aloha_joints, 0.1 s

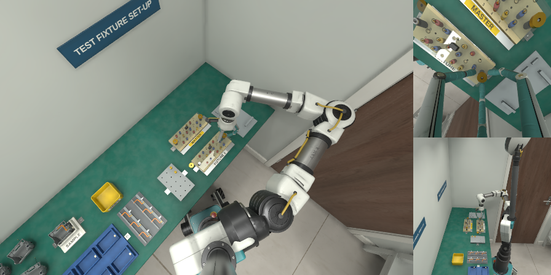R joints 113 68 -103 120 -85 88 -75, 432 -255 62, 0 0 -100, 58 -81 0, 33, tips 0 -23 199, 19 11 199, -20 12 199. Torso joints 242. Base. Camera 150 -32 939, 33 -15 -93, -42 -91 0
[1.974, 1.186, -1.805, 2.086, -1.483, 1.536, -1.307, 0.19, 0.000, -0.023, 0.199, 0.019, 0.011, 0.199, -0.020, 0.012, 0.199, 0.242, 0.000, 0.000, 0.000]

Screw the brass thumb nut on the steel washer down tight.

[1.971, 1.185, -1.808, 2.084, -1.487, 1.533, -1.919, 0.19, 0.000, -0.024, 0.199, 0.020, 0.011, 0.199, -0.020, 0.012, 0.199, 0.243, 0.000, 0.000, 0.000]
